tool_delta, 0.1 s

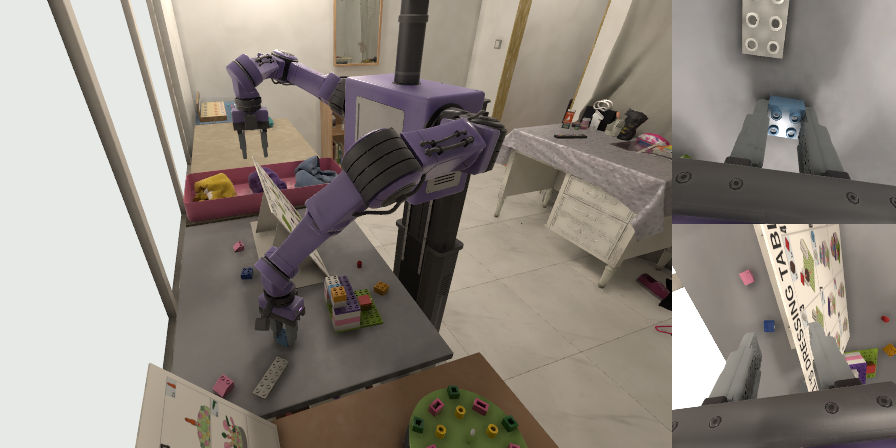R -233 324 914, 0 100 0, 97 0 24, 47. L -122 647 535, 0 100 0, -89 0 45, 30. Base. Camera 667, 0 53 85, 100 0 0

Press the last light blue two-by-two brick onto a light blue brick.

R500500500500500500500 L500500485500500500470 B500500500
